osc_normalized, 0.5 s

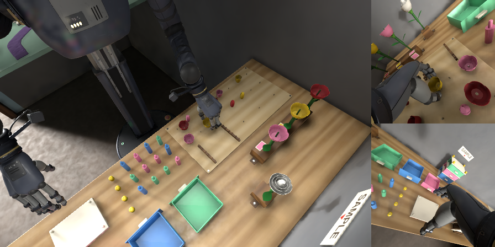R 430 -310 214, 0 0 -100, 100 0 0, 96, tips 15 -12 123, 21 106 124, 4 106 125, -13 107 122, -28 104 102. L 419 221 30, 0 -1 -100, -99 -15 0, 45, tips 15 -17 124, 24 -78 125, 6 -77 125, -10 -40 66, -21 -39 59. Base. Camera 772 -32 742, -48 21 -85, 54 84 -10

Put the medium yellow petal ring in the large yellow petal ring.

[0.000, 0.000, 0.000, 0.000, 0.000, 0.000, -1.00, 0.000, 0.000, 0.000, 0.000, 0.000, 0.000, 0.000, 0.000, 0.000, 0.000, 0.000, 0.000, 0.000, 0.000, 0.000, 0.000, 0.000, 0.000, 0.000, 0.000, 0.000, 0.20, 0.000, -0.031, 0.001, 0.000, 0.037, 0.000, 0.000, 0.034, -0.008, 0.000, 0.000, 0.000, 0.000, 0.000, 0.000, 0.000, 0.000, 0.000]
